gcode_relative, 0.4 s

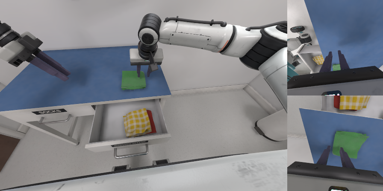R 562 -60 802, 37 3 -93, 2 100 4, 41. L 527 297 860, 3 -42 -91, 100 8 0, 25. Base. Head -7 52. Camera 145 -9 1147, 62 -7 -78, -12 -99 0

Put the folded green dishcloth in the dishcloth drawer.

T1 G91 G1 X-0.4 Y-0.2 Z-18.3 A-0.5 B0.0 C0.0 S40.7
